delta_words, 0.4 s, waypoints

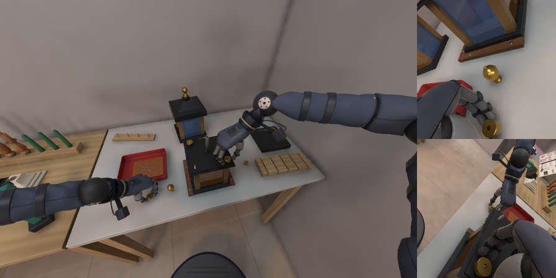R 70 409 312, 1 100 0, -96 1 -29, 31, tips 15 24 124, 24 70 125, 6 70 125, -10 41 66, -21 39 60. L -243 575 247, -1 100 0, -63 -1 -77, 19, tips 15 -28 124, 24 -62 125, 6 -63 125, -10 -41 60, -22 -40 54. Base. Head 0 45. Camera 590, 0 70 71, 100 0 0

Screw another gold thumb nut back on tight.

R left 2 ccw 49 open 1t500500500i500499500m500500500r500500500l500500500 L right 0 close 15t500496499i499504499m500501500r500500501l500500501 B500500500 E500500
